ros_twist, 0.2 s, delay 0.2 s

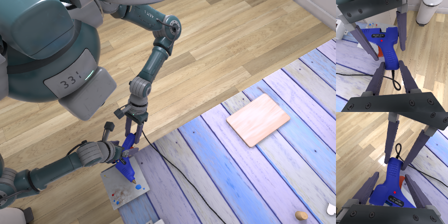R 202 -11 74, -6 44 -90, 94 33 9, 75. L 195 31 77, 10 -50 -86, -99 -5 -9, 40. Camera 503 -77 865, -31 32 -90, 76 65 -3

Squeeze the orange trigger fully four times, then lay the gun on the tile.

right_twist: {linear: {x: 0.003, y: -0.021, z: 0.035}, angular: {x: 0.00, y: 0.00, z: 0.00}}
right_gripper: {position: 0.076}
left_twist: {linear: {x: 0.000, y: 0.000, z: 0.000}, angular: {x: 0.00, y: 0.00, z: 0.00}}
left_gripper: {position: 0.030}
